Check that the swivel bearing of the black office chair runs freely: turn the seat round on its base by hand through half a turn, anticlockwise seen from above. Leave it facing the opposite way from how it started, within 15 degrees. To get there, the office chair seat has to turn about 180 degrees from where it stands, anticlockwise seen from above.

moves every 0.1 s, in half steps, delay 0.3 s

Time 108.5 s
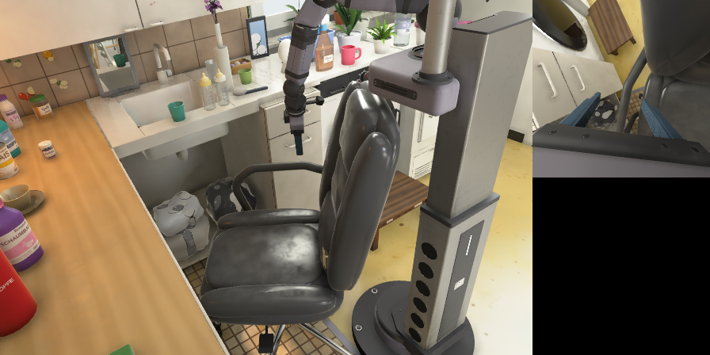C533 R513677576503593537493537407096e538540540

done
